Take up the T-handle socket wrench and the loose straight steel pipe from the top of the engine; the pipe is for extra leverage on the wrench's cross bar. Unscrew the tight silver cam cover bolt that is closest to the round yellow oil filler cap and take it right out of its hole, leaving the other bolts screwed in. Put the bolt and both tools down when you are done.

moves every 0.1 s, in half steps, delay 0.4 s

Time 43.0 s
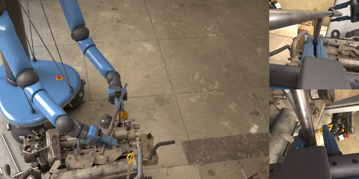C549 R506847480590543491542411484036e402830548 L513857530519492402402501481009e453841647

R498496526505494504500
hold
hold
R502498501500498500464
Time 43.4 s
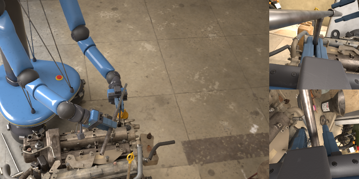C549 R505844498586551505551416482036e402834553 L513857530519492402402501481009e453841647

hold
hold
hold
hold
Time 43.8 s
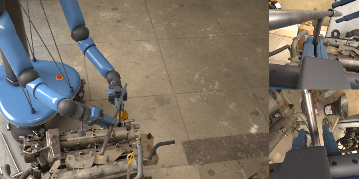C549 R505844500585552507552417482036e402834552 L513857529519492402402501481009e453841647

hold
hold
hold
R497498493498502499500
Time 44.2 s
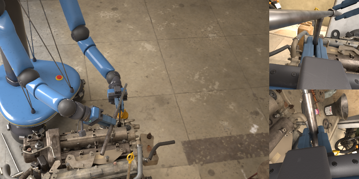C549 R505844500585552508552417482019e402834552 L513857530519492402402501481009e453841647

R495498486
R495496476497500500500
R493496468
R491494464496500499500
R490496463496502502500
R489500467499506504500
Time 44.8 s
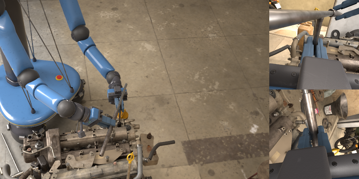C549 R504844497585552507552417482019e402833551 L513857530519491402402501481009e453841647

R490506473501512506500
R491516481506520509500
R492520487511526513500
R491524491512528514500
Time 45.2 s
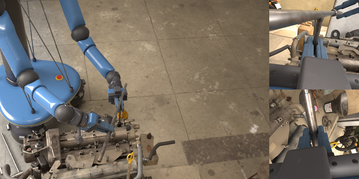C549 R502844489584553505553417482019e403829547 L513857530519491402402501481009e453841647

R490526490512530514500
R490526490509530514500 L498498503498500499500
R491526491509530514500 L496498505497500498500
R490526493512530514500 L495498506495500496500
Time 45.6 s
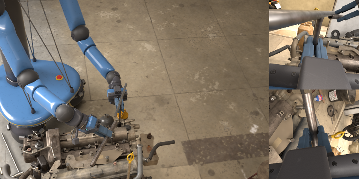C549 R501849486579561494556424466019e403830548 L513857530519491402402501481008e453841647

R489526492514530515500 L494496508494500495500
R489526492511528515500 L493498510494500495500
R489526492511528515500 L494498508495500496500
R489530495512530514500 L495498506497500498500
